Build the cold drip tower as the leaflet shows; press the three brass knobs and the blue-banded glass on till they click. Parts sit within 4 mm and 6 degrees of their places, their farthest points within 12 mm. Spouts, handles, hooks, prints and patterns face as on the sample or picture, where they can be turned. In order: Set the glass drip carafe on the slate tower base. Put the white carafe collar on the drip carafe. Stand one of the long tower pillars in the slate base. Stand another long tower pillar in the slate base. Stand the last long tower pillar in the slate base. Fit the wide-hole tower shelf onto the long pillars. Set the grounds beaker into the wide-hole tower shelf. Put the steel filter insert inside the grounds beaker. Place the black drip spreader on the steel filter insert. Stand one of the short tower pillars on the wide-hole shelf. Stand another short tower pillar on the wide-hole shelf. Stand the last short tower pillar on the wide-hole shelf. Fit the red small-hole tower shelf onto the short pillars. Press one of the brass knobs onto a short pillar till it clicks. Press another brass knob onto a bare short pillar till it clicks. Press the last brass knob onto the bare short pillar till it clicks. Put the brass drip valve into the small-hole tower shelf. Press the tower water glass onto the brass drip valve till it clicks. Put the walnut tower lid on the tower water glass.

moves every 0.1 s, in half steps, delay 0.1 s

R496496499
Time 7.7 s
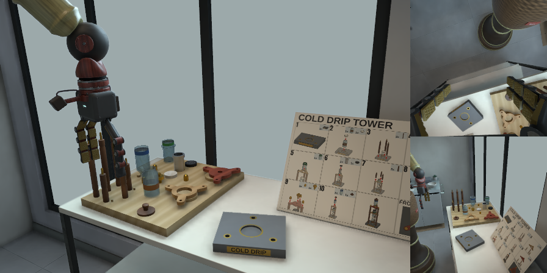C517 R439571435500600500434500575132e361432426

B502499500
B507498500
R500498502 B513496500
B520494500
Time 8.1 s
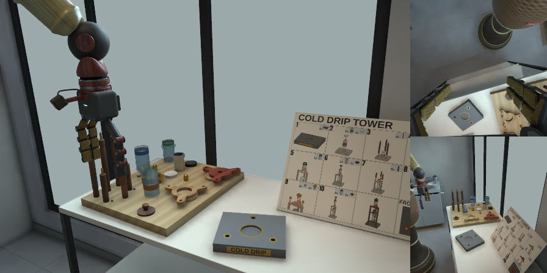C517 R441571436500600500434500575132e364432428

B526492500
B531490500
B534489500
B537488500
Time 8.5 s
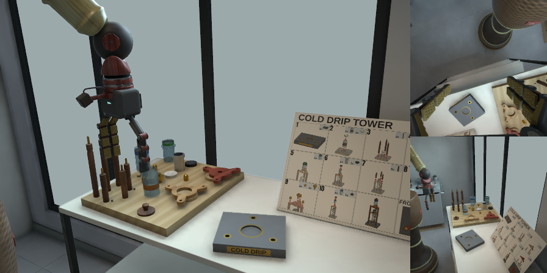C517 R454571442500600500433500575132e377432433

B540488500
B541488500
B540488500
B538488500
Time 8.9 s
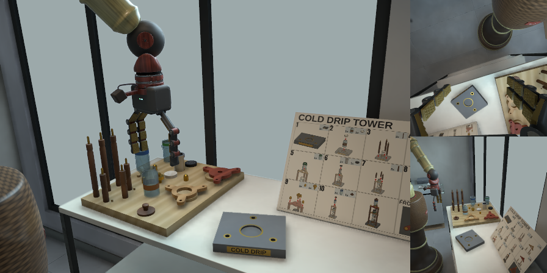C517 R471571450500600500434500575132e393432441

B536489500
B532490501
B527491501
B522493500
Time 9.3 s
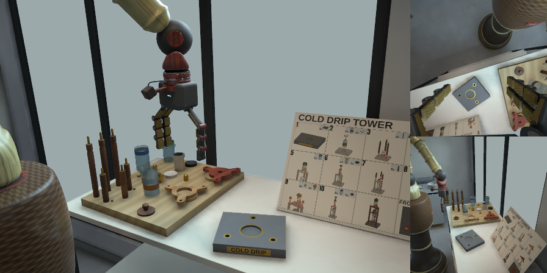C517 R484571456500600500433500575132e406432447

B516495499
B509497500
hold
hold
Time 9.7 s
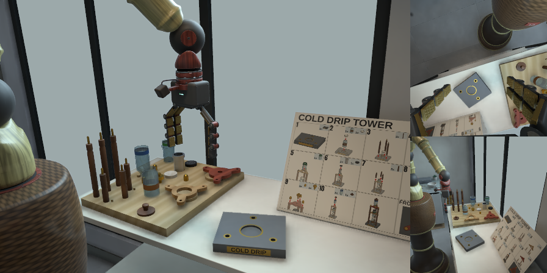C517 R489571458500600500433500575132e410432449

R496496501
R497496505
R494498515
R488500526500500500460
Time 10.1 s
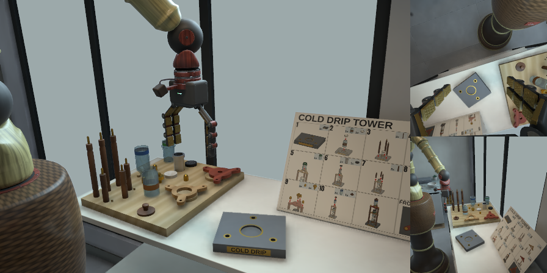C517 R488571459500600500433500575132e410432450

R476502542500500500460
R467506556500500500460
R460516569
R455524580
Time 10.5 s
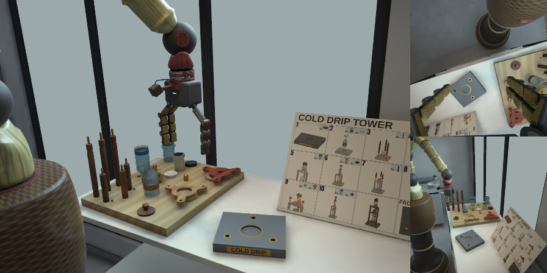C517 R482573471500600499434501575131e408432454

R454528586502500500460
R453530588502500500460
R451532587502500500462
R452532585
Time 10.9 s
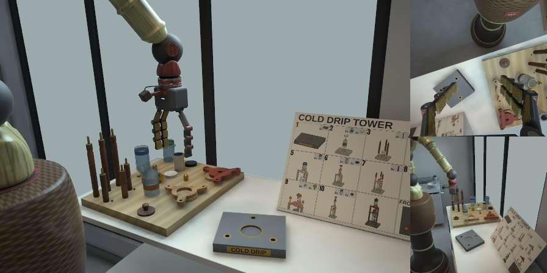C517 R472581490500600498434501575099e408433462

R454532586
R454532586
R454534586
R454534586
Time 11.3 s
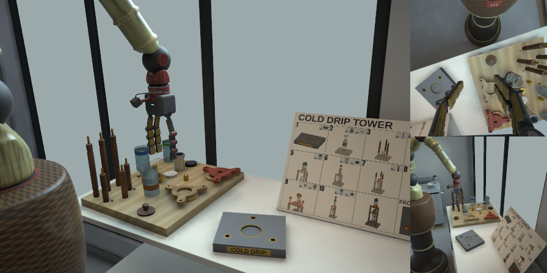C517 R462588509500600498434501575080e409437472

R455532586
R454534586
R454536582
R459536579
